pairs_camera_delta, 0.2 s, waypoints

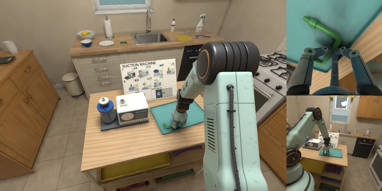R 213 190 811, 0 74 67, 33 63 -70, 6, tips 0 -16 145, 4 6 143, -6 6 143. Base. Camera 704, 0 -74 -67

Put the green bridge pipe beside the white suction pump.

position x=+0 y=-15 z=-13 rotation rx=+0.0 ry=-0.4 rz=-0.3 grip=+22 thumb thumb_x=+0 thumb_y=+29 thumb_z=-20 index index_x=-27 index_y=-20 index_z=-28 middle middle_x=+27 middle_y=-19 middle_z=-27 | base forward=-1 left=+1 turn_left=+0.0
